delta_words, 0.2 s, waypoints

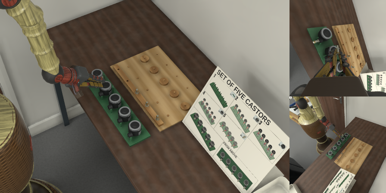R -201 1381 1230, 54 70 47, 76 -64 8, 9. Base. Camera 1491, 0 77 64, 100 1 0

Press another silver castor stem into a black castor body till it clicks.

R left 27 down 7 near 19 tipaway 12 cw 19 tipleft 10 close 9
